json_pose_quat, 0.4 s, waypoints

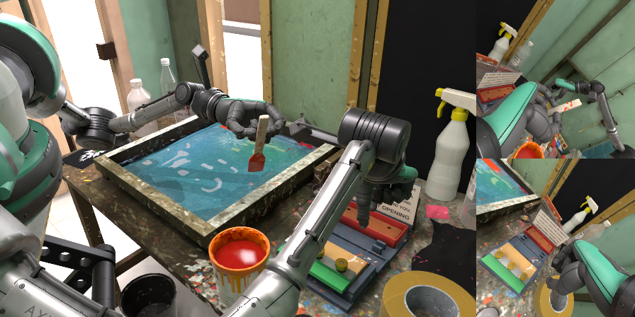R 599 -164 196, -1 1 -100, 78 62 0, 18, tips 15 23 124, 15 70 126, 6 43 74, -10 40 66, -22 39 59. L 467 -30 301, -15 -98 -15, -99 14 3, 4, tips 17 -34 107, 18 -60 109, 7 -45 62, -10 -43 56, -22 -42 51. Base. Camera 277 -567 597, 22 83 -51, 95 -30 -7
{"right": {"position": [0.599, -0.164, 0.196], "rotation": [0.004, -0.435, -0.900, -0.002], "gripper": 0.018, "thumb": [0.015, 0.023, 0.124], "index": [0.015, 0.070, 0.126], "middle": [0.006, 0.043, 0.074], "ring": [-0.010, 0.040, 0.066], "little": [-0.022, 0.039, 0.059]}, "left": {"position": [0.467, -0.030, 0.301], "rotation": [0.501, 0.504, -0.567, 0.418], "gripper": 0.004, "thumb": [0.017, -0.034, 0.107], "index": [0.018, -0.060, 0.109], "middle": [0.007, -0.045, 0.062], "ring": [-0.010, -0.043, 0.056], "little": [-0.022, -0.042, 0.051]}, "base": [0.000, 0.000, 0.000]}

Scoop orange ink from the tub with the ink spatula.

{"right": {"position": [0.599, -0.164, 0.197], "rotation": [0.003, -0.435, -0.900, -0.002], "little": [-0.021, 0.039, 0.059]}, "left": {"position": [0.404, -0.096, 0.276], "rotation": [0.555, 0.425, -0.605, 0.381], "gripper": 0.001, "thumb": [0.019, -0.046, 0.099], "index": [0.020, -0.049, 0.102], "middle": [0.007, -0.044, 0.063]}, "base": [0.000, 0.000, -0.001]}
